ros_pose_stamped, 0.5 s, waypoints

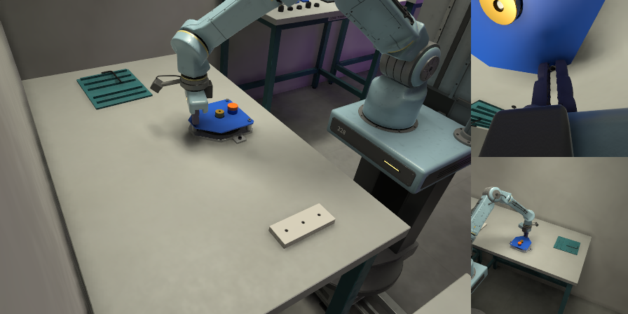R 581 -203 48, 0 1 -100, 32 95 1, 8. Base. Camera 924 502 543, -44 -65 -62, -85 52 6
pose: {position: {x: 0.5813, y: -0.2032, z: 0.0478}, orientation: {x: -0.161, y: -0.987, z: -0.004, w: 0.000}}
gripper: {position: 0.0079}
base: {forward: 0.0000, left: 0.0000, turn_left: 0.000}

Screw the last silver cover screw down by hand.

pose: {position: {x: 0.5792, y: -0.2028, z: 0.0477}, orientation: {x: -0.353, y: -0.936, z: 0.000, w: -0.001}}
gripper: {position: 0.0000}
base: {forward: 0.0000, left: 0.0001, turn_left: 0.000}
